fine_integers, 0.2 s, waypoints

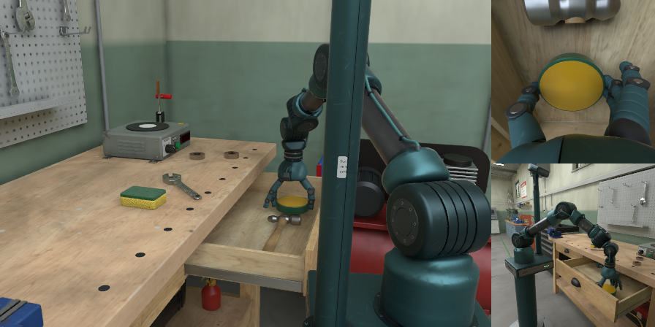R 667 241 33, 0 0 -100, 18 98 0, 99, tips 0 -62 144, 35 78 145, 12 55 147, -12 55 147, -35 82 144. Camera -709 246 562, 95 10 -28, 11 -99 1
66705,24147,3282,2759,31289,-63,9942,0,-6235,14437,3454,7796,14531,1152,5517,14678,-1152,5536,14691,-3454,8165,14386

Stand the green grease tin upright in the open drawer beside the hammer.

66632,24217,2082,2754,31277,-49,8430,0,-3746,14543,3455,7786,14538,1152,3535,14683,-1151,3456,14693,-3455,8129,14404
